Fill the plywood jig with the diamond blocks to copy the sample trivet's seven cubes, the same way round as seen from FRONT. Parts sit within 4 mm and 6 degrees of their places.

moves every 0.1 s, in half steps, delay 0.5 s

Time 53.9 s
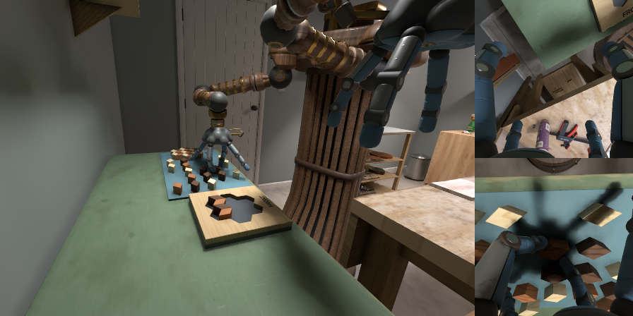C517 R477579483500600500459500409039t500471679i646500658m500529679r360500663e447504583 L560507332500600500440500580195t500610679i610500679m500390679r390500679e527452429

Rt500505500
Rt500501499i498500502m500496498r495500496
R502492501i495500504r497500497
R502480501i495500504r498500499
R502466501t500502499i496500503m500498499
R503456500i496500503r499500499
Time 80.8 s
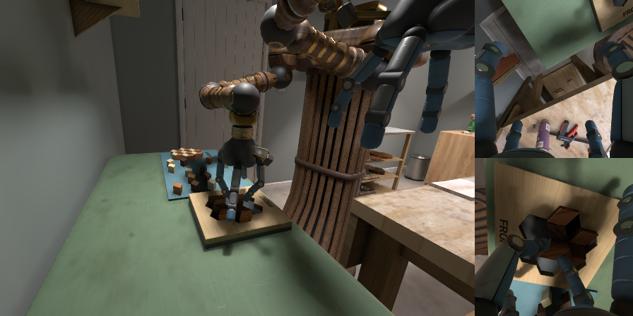C517 R502573401499600500401499514026t500477679i636500666m500522679r364500666e470502500 L560507331500600500440500580195t500610679i610500679m500390679r390500679e527452429

R500500503t500499500i501500500m500501500r501500500
Rt500499500m500502500r501500501
Rt500498500m500502500
Rt500497500i501500500m500503500
Rt500497500i498500502m500503500
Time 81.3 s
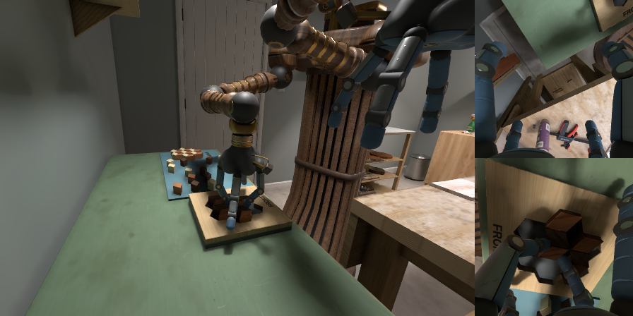C517 R502578400499600500401499514025t500477679i636500666m500522679r364500666e471505500 L560507331500600500440500580195t500610679i610500679m500390679r390500679e527452429

Ri505500496r496500497
Ri507500494r493500494
Rr494500495
Ri506500495r495500496
Rr495500496
